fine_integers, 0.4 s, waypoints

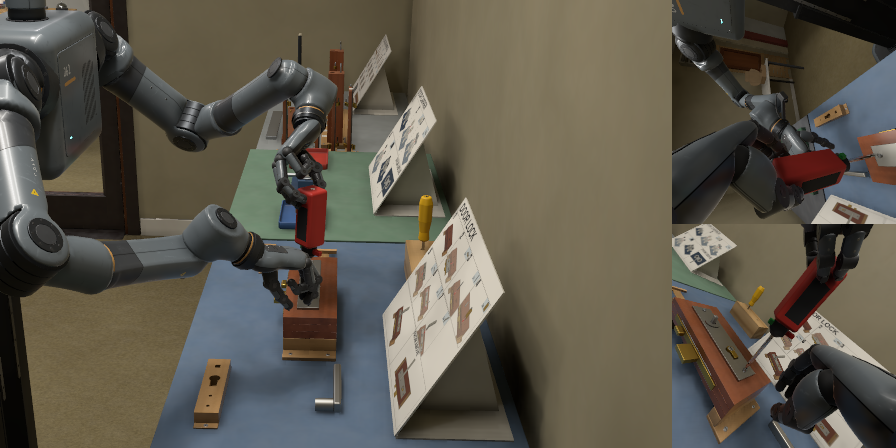R 514 -95 136, 25 12 -96, 86 42 28, 16, tips 17 31 124, 25 63 125, 6 63 125, -13 40 66. L 532 -8 301, 45 -53 -72, 77 64 0, 35, tips 21 -20 124, 26 -72 125, 6 -71 124, -14 -43 57. Base. Camera 586 -1481 826, 0 93 -37, 100 1 3
51402,-9476,13646,15775,25141,3539,1579,1673,3068,12376,2496,6300,12466,560,6292,12479,-1310,4014,6622,53172,-768,30057,10224,21835,-4125,3539,2104,-1981,12359,2583,-7232,12488,560,-7108,12449,-1359,-4319,5665,0,0,0

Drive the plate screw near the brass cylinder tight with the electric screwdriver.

51395,-9484,13635,15773,25140,3543,1609,1679,3049,12380,2459,6319,12469,560,6297,12476,-1313,4015,6630,53444,-761,29508,10241,21800,-4043,2079,2359,-5502,11148,2399,-5309,11938,560,-5453,11835,-1350,-4328,5667,-1,-3,-2
